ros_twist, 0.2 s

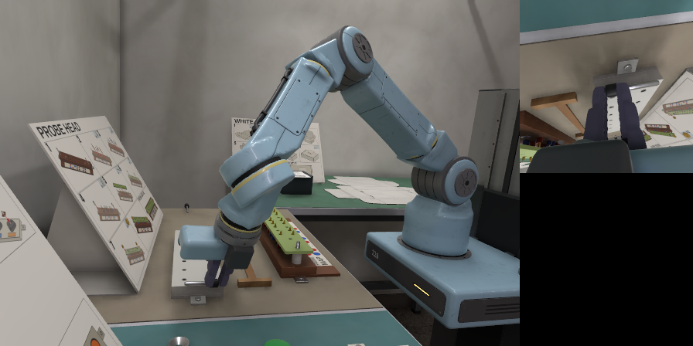R 612 197 42, 18 -31 -93, 98 18 13, 11. Base. Camera 680 713 306, -22 -96 -17, -97 22 7

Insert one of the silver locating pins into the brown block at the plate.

twist: {linear: {x: -0.115, y: 0.011, z: 0.027}, angular: {x: -0.07, y: 0.34, z: 0.00}}
gripper: {position: 0.000}
cmd_vel: {linear: {x: 0.000, y: 0.000}, angular: {z: 0.00}}
